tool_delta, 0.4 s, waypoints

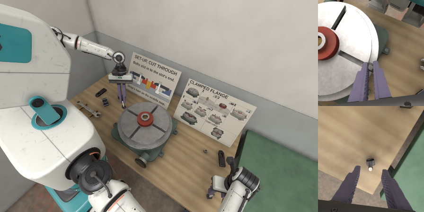R 308 755 116, 0 100 0, 97 0 -23, 48. L -187 679 596, 1 92 -40, -100 0 -3, 10. Base. Camera 862, 4 77 64, 100 -6 0

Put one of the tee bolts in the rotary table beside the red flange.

R500500500 L488495526500500500490 B500500500
